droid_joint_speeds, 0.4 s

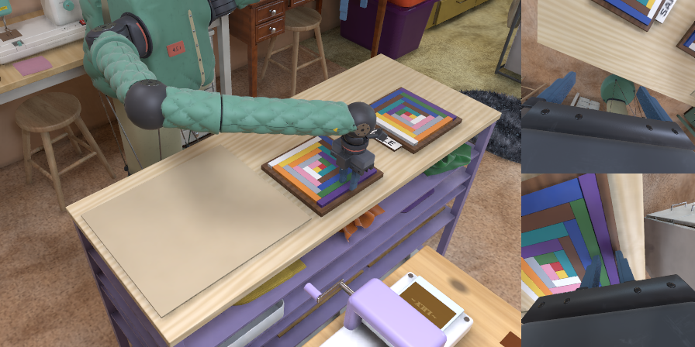R joints 105 29 -108 78 105 -82 -33, 925 -138 39, 0 0 -100, 98 -19 0, 27. L joints 116 59 -85 114 113 -108 59, 630 304 290, 0 0 -100, 0 -100 0, 110. Torso joints 467. Camera 1384 -1063 983, -47 57 -67, 77 64 0

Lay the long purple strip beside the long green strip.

[0.19, 0.12, 0.04, 0.12, 0.09, -0.16, 0.01, 0.33, 0.00, 0.00, 0.00, 0.00, 0.00, 0.00, 0.00, 0.00, 0.000]
